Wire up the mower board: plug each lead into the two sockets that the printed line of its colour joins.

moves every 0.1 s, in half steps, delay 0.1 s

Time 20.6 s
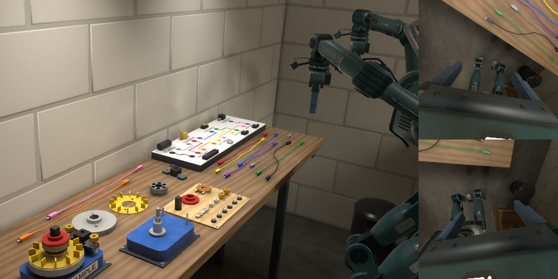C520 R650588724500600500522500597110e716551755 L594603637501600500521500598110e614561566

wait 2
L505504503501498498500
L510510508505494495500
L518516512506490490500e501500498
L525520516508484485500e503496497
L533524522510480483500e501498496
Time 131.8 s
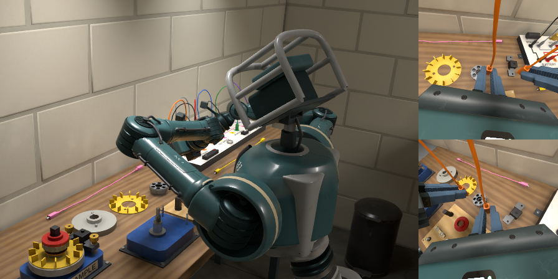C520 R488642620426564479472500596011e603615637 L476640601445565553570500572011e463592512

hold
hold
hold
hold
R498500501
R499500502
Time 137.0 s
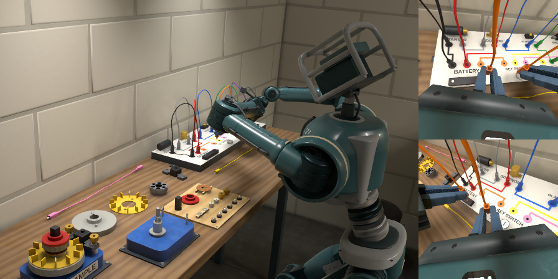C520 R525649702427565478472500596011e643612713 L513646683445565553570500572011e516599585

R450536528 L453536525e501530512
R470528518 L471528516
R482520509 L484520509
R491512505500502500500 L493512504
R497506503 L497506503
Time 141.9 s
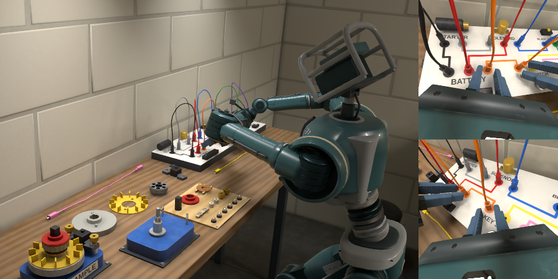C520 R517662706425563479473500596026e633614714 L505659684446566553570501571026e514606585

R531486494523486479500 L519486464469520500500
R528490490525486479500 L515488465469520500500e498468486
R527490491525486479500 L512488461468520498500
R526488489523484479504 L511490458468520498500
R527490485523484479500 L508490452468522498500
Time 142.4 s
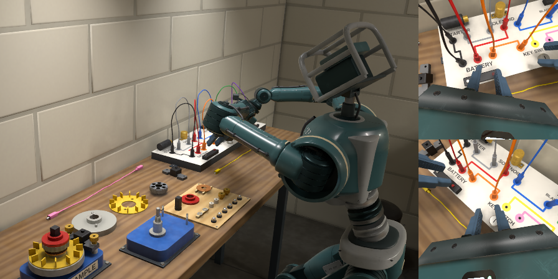C520 R527657705441579486460486590029e635609713 L511654674455579542582517555029e513598580

R526490483525486479500 L507488448468522498503
R526490481525486479500 L505490441468520498500
R527488478523486479503 L503490435469520500500
R527488476523486479500 L499488428469520500500
R526488472525486479500e475468492 L495488421468520498503e487478460
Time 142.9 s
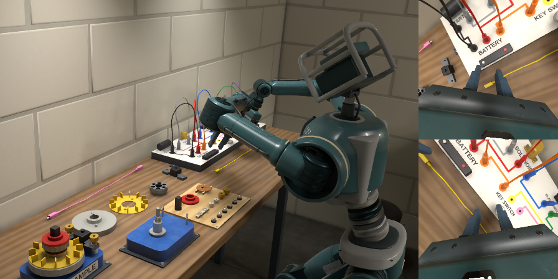C520 R534654701457590497445476580036e631603713 L513651660462588528590528533032e510594574

R523490471525486479500e473464491 L489490414468520498500e486478454
R523488469523484479503 L488490408468520498500e485482450
R524488467523486477500 L487490404469520500500e486484446
R524488465523486479500 L483490399469520500500e486486442
R520488466523486479500 L479490398468520498500e488488439
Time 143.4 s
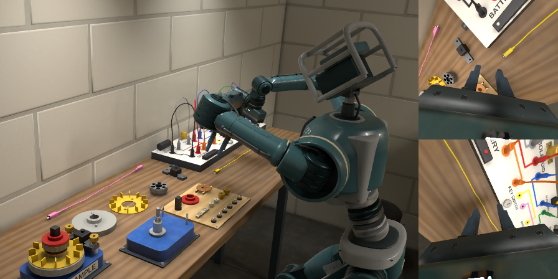C520 R541650692477596516429472564039e624595710 L511648634466594506594534503035e506589560

R518490466525486479500 L476490397468520498500
R515492465525486479500 L475492397467520501500
R514490467523486479500 L473492400467520501500
R512490468523486477500 L473492406468518498500
R511492470523486477500 L470494411468518498500e501492448
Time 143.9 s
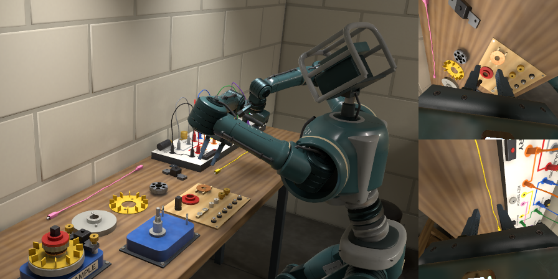C520 R545647683490594534417473549039e612586705 L505646609466593488592531478035e503587543

R505494474523486479500 L470496419469520500500e511474458
R503496479523486479500 L472496427469522500500e520462468
R497496482525486479500 L471496437467520499500e520464480
R494498485524486481500 L470498448468518498500e510482489
R488502493519488485500e459484463 L468502465475516500500
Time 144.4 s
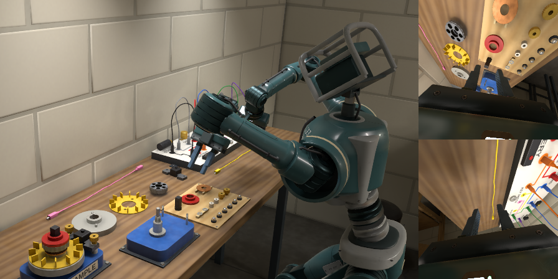C520 R547645676504583556406483531039e597580695 L497644585462586466585518450035e506580532

R484506500511492489500e471486470 L472504481484510500500
R488504503507496494500 L483504492492506500500
hold
R500500500
hold
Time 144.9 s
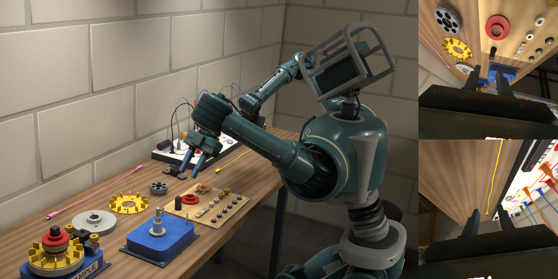C520 R544645675507576565403489523039e590577689 L491645580459581459580510441035e506580531

hold
B500502500
B501506500
B502511500
B503515500
B503519500
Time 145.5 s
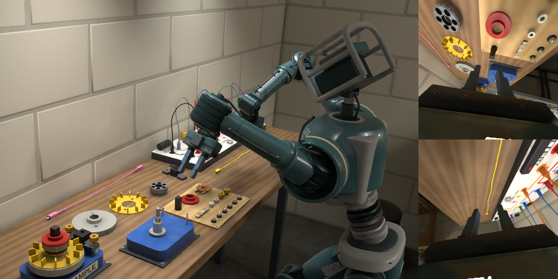C520 R543645674507576565403489523039e589577687 L490645579459581459580511441035e505580530

B504522500
B504526500
L498500501 B505529500
B506532500
B506534500
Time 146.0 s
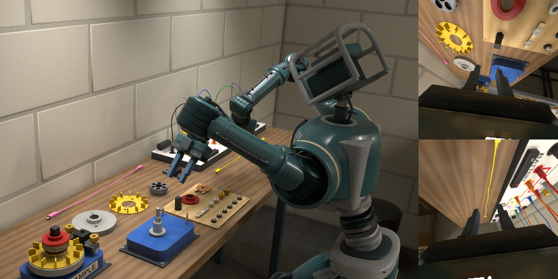C520 R534645663507576565403489523039e580577677 L482645568459581459580511441035e496580520

B506536500
B506537500
B506538500
B506537500
B507537500
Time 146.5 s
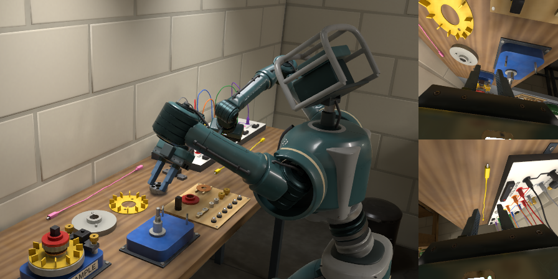C520 R522645647507576565403489523039e568577661 L469645553459581459580510441035e484580504

B507536501
B506536501
B505534500
B505532500
B505528500
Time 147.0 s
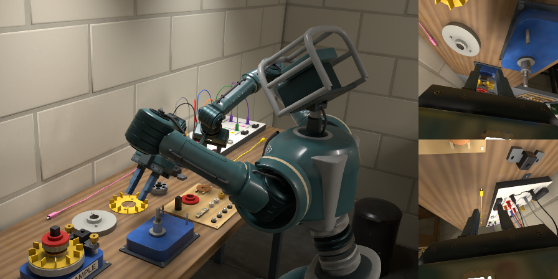C520 R509645632507576565403489523039e555577646 L456645537459581459580511441035e471580488

B505525500
B504522500
B503518500
B502514500
B502510500
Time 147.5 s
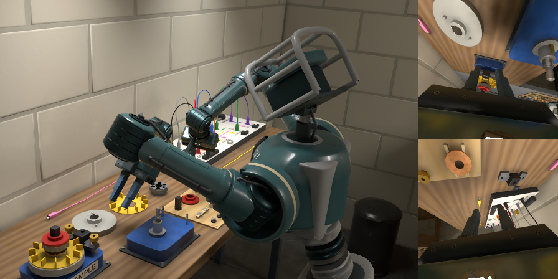C520 R501645622507576565403489523039e547577636 L448645527459581459580510441035e463580478

B501506500
hold
hold
hold
hold
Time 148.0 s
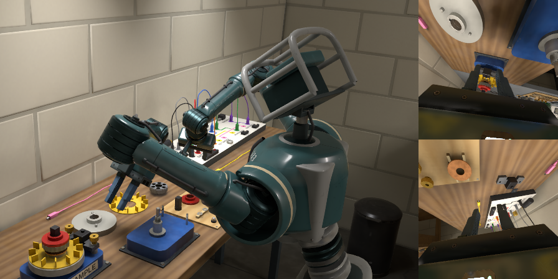C520 R498645619507576565403489523039e545577633 L446645524459581459580511441035e461580476

hold
R482500511 L482502509
R458502522 L462502521
R431506535 L437506535
R413506546 L417510547
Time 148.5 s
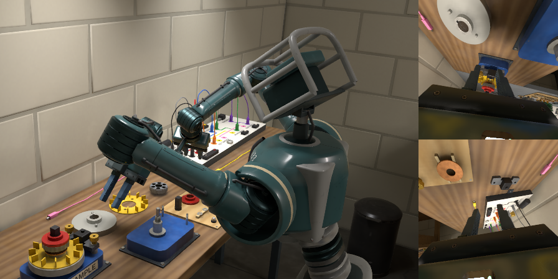C520 R492645622507576565403489523039e543578633 L440645527459581459580510441035e460581477

R404508553e462522481 L410512551e492520554
R400510554e456526476 L408514551500500500500e495522559
R402514553e452534474 L408516550e494528564
R402518553e449542470 L408522550e495536568
R402524551499498502500e445552463 L410528551
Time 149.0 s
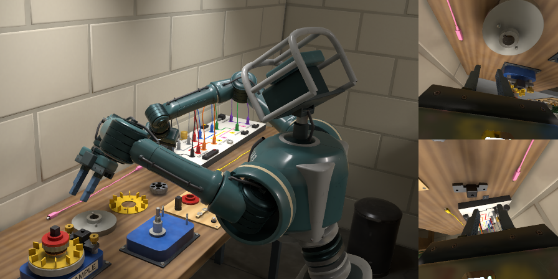C520 R467648637508576565403490524039e532586628 L416649541460581458581510442035e458588492

R405532548e443562455 L416534549
R424538541e449560456 L432540539
R448540529 L451540527
R469534515 L471536516500500500500
R483528507 L486530508
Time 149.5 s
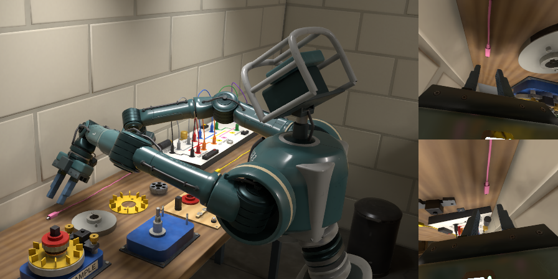C520 R448656647507576564403490523039e518601617 L398658551460581458581510442035e459601511

R492516502 L495516503
R498508501 L499506502
hold
L500502500
hold
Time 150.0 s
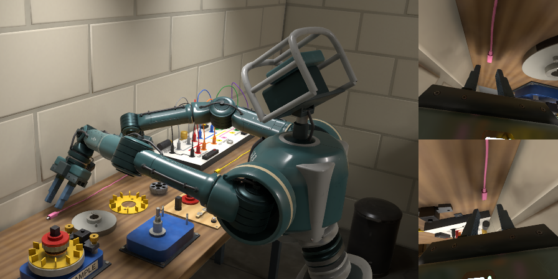C520 R446661648507576564403489523039e517605615 L396662552460581458581510442035e460605514

hold
R499508502500500500488 L498508501500500500489
R499516502 L497516503
R498524501 L495524503502498501500
R498528501 L495528503
R498528501 L498530501
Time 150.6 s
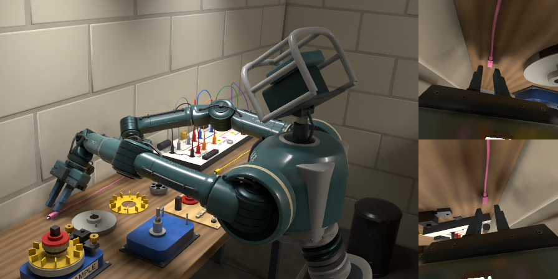C520 R446664648507576564403489523027e516607615 L395666552459582459581511443024e460607515

R500526500 L500526500
R500520500 L500520500
R500514500 L500516500
R500508500
hold
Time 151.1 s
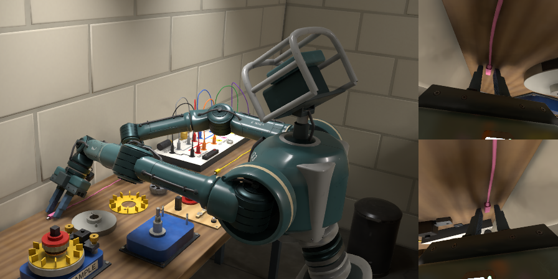C520 R446669649507576564403489523027e515611615 L395670552459581458581511443024e460611515

hold
R498502501500498500473 L500512500499500498476
hold
R498500501
L495510503502502501500
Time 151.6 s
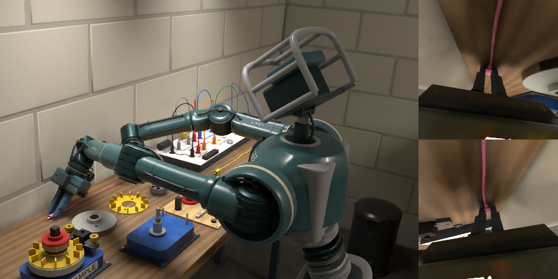C520 R446670648506576565403489522011e516611615 L396670552460581457581510443012e460611516

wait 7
R498504501
hold
hold
R501484498 L501490502
R505462495498500501500 L504470501504500501500
R514444492489502511500 L514448498516500498500e489446457
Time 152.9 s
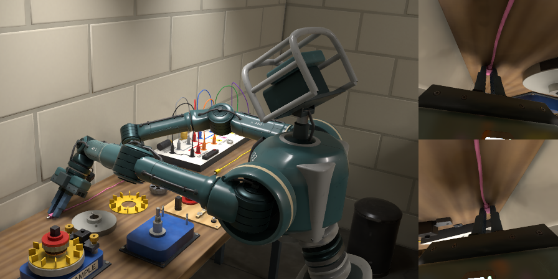C520 R446669648506576565403489522011e516610615 L396670552460581458581510442011e460610515

R522440490478502520500e547434558 L524442498527500493500
R523448492476502525500e560438563 L526448497531498492500
R523456494474504528500 L527458499533496491500
R526462495474506528500 L530464504531496494500
R528462497474506528500 L533464508531496494500
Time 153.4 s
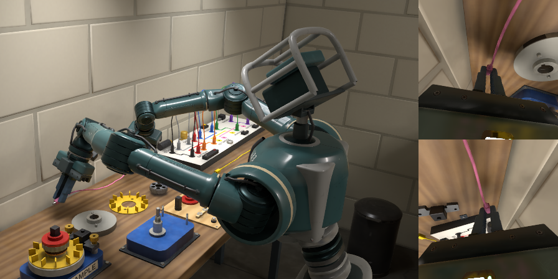C520 R451655646492586551407476526011e529595629 L402657552464591478582520447011e456597499

R532462498476508527500 L538464511533496493500
R535464499476510525500 L540466512531496494500
R540466502476510525500 L548468518531494494500
R542468503476510525500 L552468523531492494500
R545468507476512525500e583502540 L557470526531492492500
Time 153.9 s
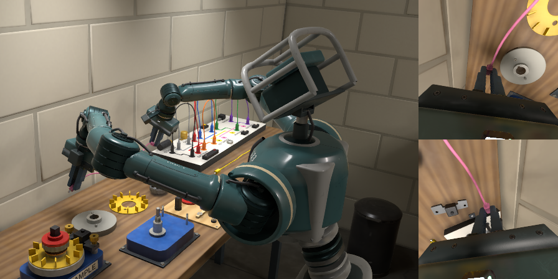C520 R460645646472591532418460541011e549591644 L413647555469595505586530458011e455593483

R548470510475514523500e586504535 L562472531531492492500
R553474513475514521500 L566474538531492492500
R558476516475514521500 L572476543531492492500e504494482
R561478519475516521500 L575478548530490490500e505490488
R563480520475516521500 L577480550530488490500
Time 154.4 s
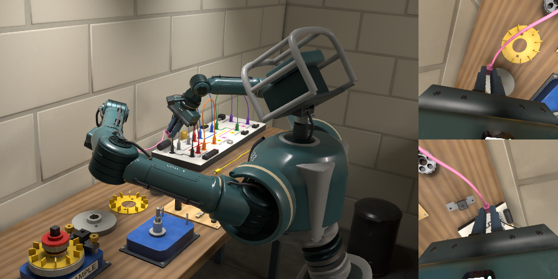C520 R474638648454588515434455560011e573594654 L430639565475592530591533475011e456591475

R564484522474516519500 L581482555528488490500
R564484524474518519500 L584484558528490490500
R564486524474520517500 L583486563530488490500e502492522
R562490523474520517500 L584488565530488488500e504488530
R560492523473520515500 L584490567528488488500
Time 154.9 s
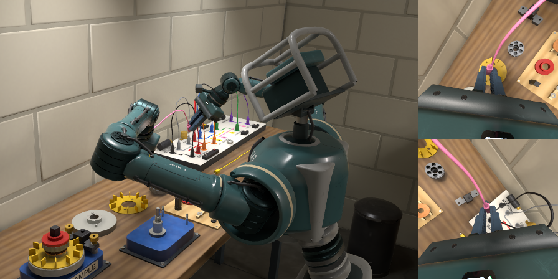C520 R492633654440580504454461580011e598604656 L452634580478583552596529494011e457589477

R558494522473520514500 L583492569528486488500
R555498519473520514500 L579494572529486486500
R550500518472520512500 L577496571527486485500e506500562
R544502517472522510500 L572498570527486485500e509502566
R540504516472522510500 L569500571527486485500
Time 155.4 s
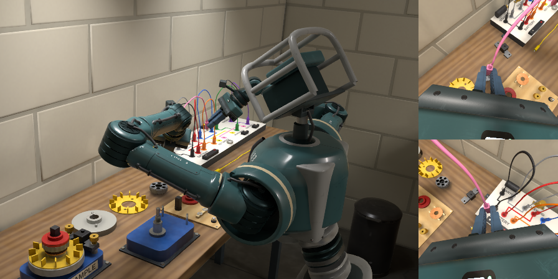C520 R507632660429571497476479595011e617615651 L474632599480570569598516512011e458588492

R537508515475524509500 L562502568525484485500
R534512518479528506500 L557506567522482488500
R531518525485532504500 L551510565514480492500
R525524531492534502500 L538516558507478496500e539508583
R515532533498536501500 L523526554504476499500e542510578
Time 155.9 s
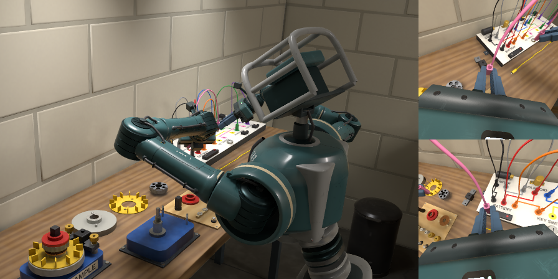C520 R517634665424565502502499600011e628622645 L491634617476558578596501529011e463593513

R504538532500534500500 L510534551502476499500e539516568
R493542527500522500500 L498540538500486500500
R489542520e493502504 L490540523
R490526511 L490526511
R497508503
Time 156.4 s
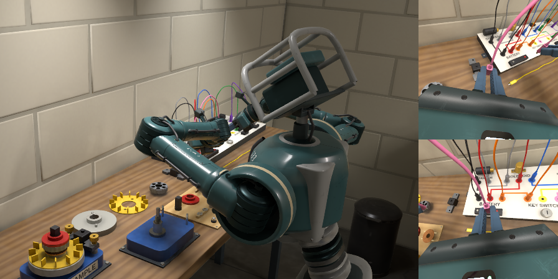C520 R518645672426565519525500597011e630623644 L493643629464557574590500543011e471598528

L502500499500500500500
hold
L500500500
hold
R500498500
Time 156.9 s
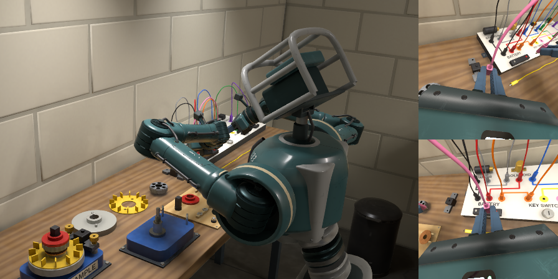C520 R518646673426565519525500597011e630624644 L493644630464557574590500543011e471599529

hold
R500498500
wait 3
B500499500
B500497500
B499494500
B499490500
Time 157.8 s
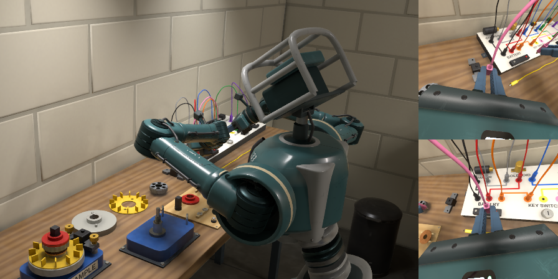C520 R518645673426565519525500597011e630623644 L493644630464557574590500543011e471599529

B498487500
B498484500
B498481500
B498478500
B497475500
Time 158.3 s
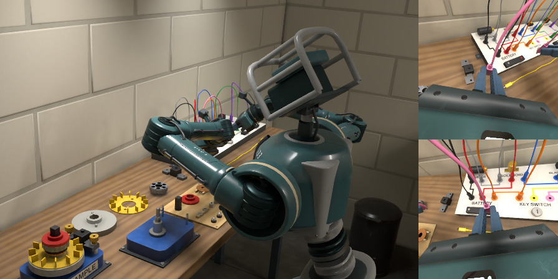C520 R522645679426565519525500597011e635623650 L497644636464557574590500543011e475599535

B497473500
B497471499
B496469499
B496467500
B496465500
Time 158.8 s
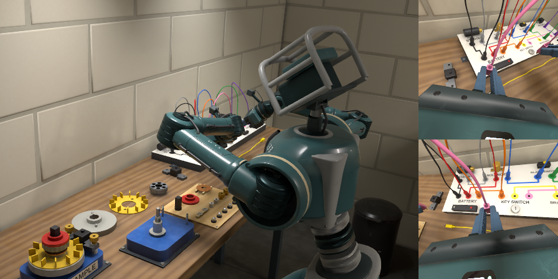C520 R531646692426565519525500597011e644623663 L506644649465557574590500543011e484599548

B496464500
B496463500
B496462500
B495461500
B495461499
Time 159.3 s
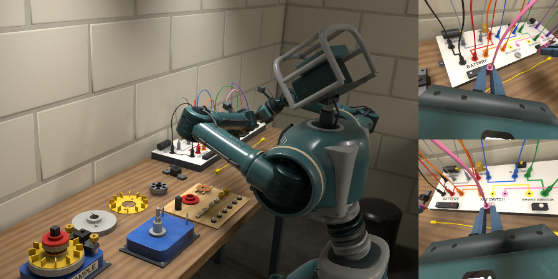C520 R542645706426565519525500597011e655623679 L517644663465557574590500543011e496599564

B495461499
B496461500
B496462500
B496462500
B496463500
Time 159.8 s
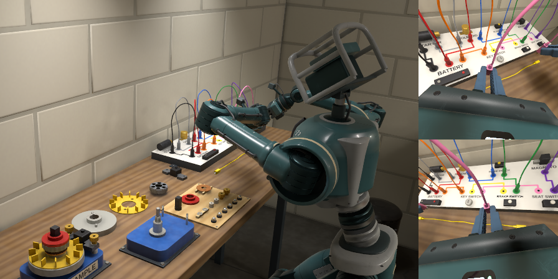C520 R556646725426565519525500597011e668623696 L531644682465557574590500543011e509599581

B496465500
B496467500
B496468499
B496470499
L500500500 B497473500
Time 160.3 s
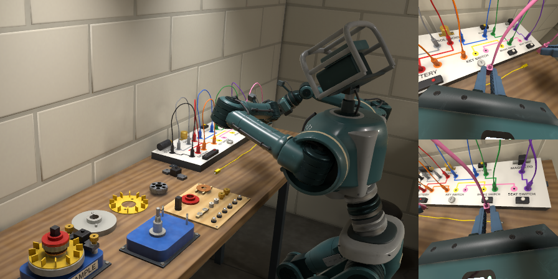C520 R567645741426565519525500597011e680623711 L542644698465557574590500543011e520599597

B497475500
B498478500
B498481500
B498484500
B498487500
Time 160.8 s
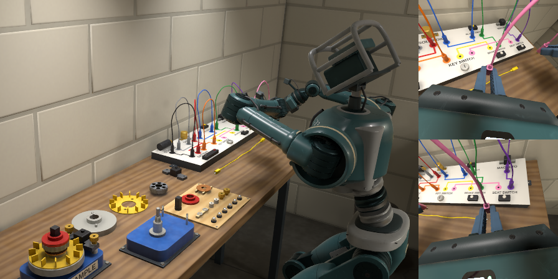C520 R575646751426564519525500597011e687623722 L550644708465557574590500543011e528599608

B499490500
B499493500
B500496500
hold
hold
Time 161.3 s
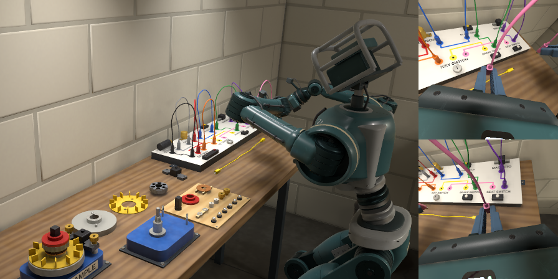C520 R578646756426564519525500597011e690623726 L553644712465557574590500543011e531599612

hold
hold
hold
R483502507 L483502507
R463504516 L463504516
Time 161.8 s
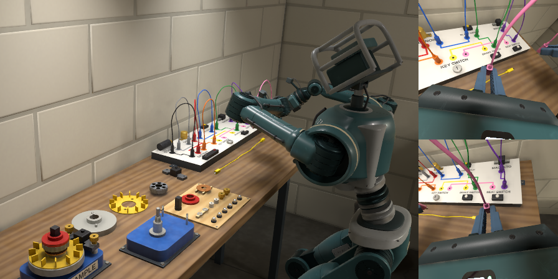C520 R578646756426564519525500597011e690623726 L553644713465557574590500543011e531599612

R439508527 L439508527
R422514533 L424514533e493514496
R415520537 L417522537500498500500
R419528536 L421528536
R434532530501500502500 L437532529
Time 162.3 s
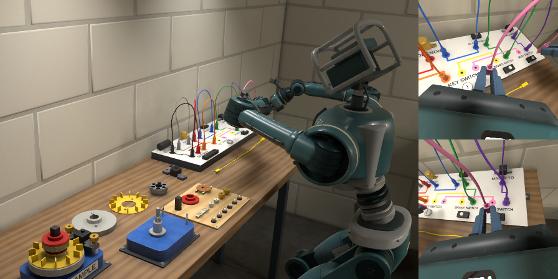C520 R559649764426565519525500597011e675616735 L534648721464557574590500544011e529603611

R452532523 L454532521500500500500
R471526516 L471526514
R484520509 L484518509
R493512504 L493512504
R497506503 L496506501
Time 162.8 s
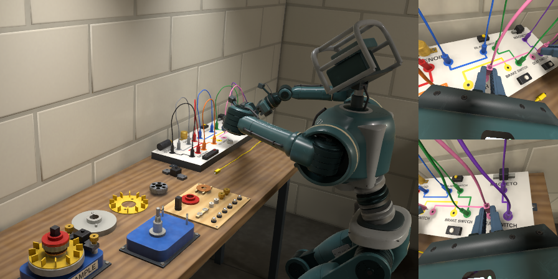C520 R549657768426564519525500597011e663614739 L524655725464557574590500544011e529610613

hold
R500500500
hold
hold
hold
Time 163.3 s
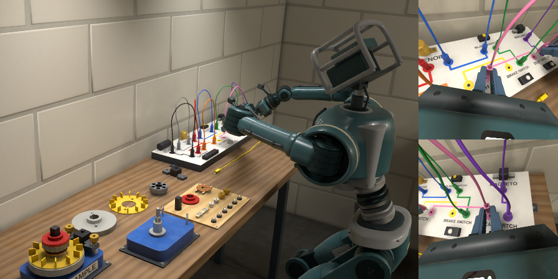C520 R549657769426564519525500597011e662614739 L524655725464557574590500544011e529610613

R503506497501498502500 L501506498
R507512494 L503512495
R507516496501500502500 L503516495e500498500
R504516499 L503514497499500498500e501502504
R502516499 L501514498e501504504
R500514500e498496501 L499516498e501506502
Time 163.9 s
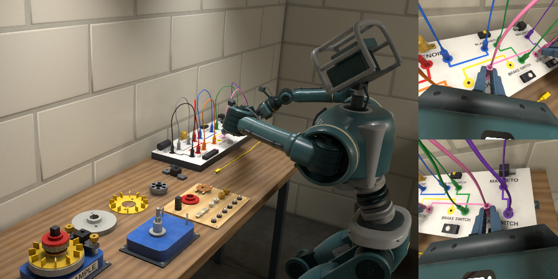C520 R550660768425563519524500597011e663615739 L525658725464557574590500544011e529611613

R498516501 L500516500498500501500e501512502
R500520500499500496500 L502520501e503510505
R500530500498500494500 L502528501495500497500e503514505
R500536500498500492500 L502534501493500496500e504516507
R500536500e488500503 L502532501e505508505
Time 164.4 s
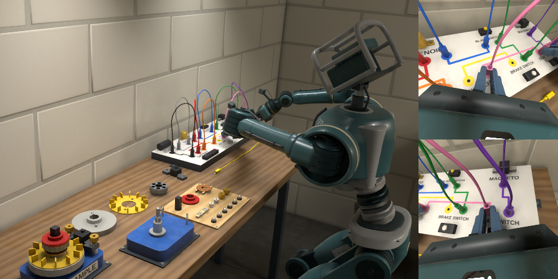C520 R550662768424562519524499597011e663614739 L524661724464557573590500544011e529613613

R500528500496500493500 Le502508501
L502528501
hold
L502526501
R500516500497500497500 L502516501495502497500
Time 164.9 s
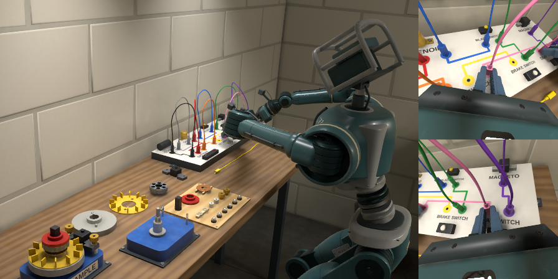C520 R550663768425563519524499597011e662613739 L524661724464558573590500544011e529614614

R500504500498500499500 L502504501498502499500
R500500500498500501500 L502500501500500500500
R500496500 L502496499
hold
hold
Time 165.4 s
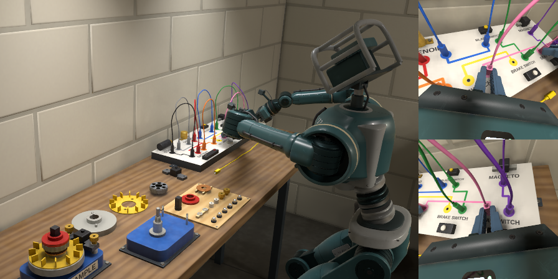C520 R550663768425563519524500597011e663614739 L524661724464558573590500544011e529613613

hold
R500496500501500502515 L502496501502500499515
hold
hold
L498502499
hold
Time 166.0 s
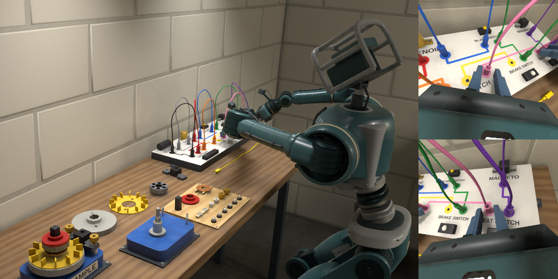C520 R550663768424563519524500597026e663614739 L525661725464558573590499544026e529613613

hold
hold
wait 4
R515488496501500498500 L506488484
R528474490503498495500 L513478470496502501500e489468482
R532470487507490488500 L514472465484506502500e493454483
